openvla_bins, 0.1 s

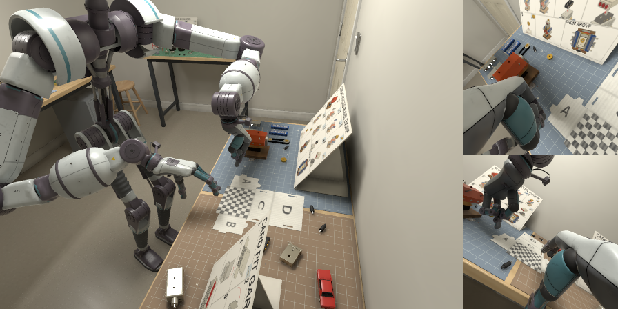R -115 130 937, 43 79 43, 86 -22 -46, 119, tips 21 -14 152, 30 130 154, 6 130 154. L 17 31 1057, -20 95 25, -54 11 -83, 0, tips 30 -54 100, 26 -60 154, 8 -55 93. Base. Camera 702, -4 -81 -58

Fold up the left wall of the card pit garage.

131 132 131 128 128 128 255 128 128 128 128 128 128 128 128 128 128 129 129 128 128 128 0 128 128 128 128 128 128 128 128 128 128 128 128
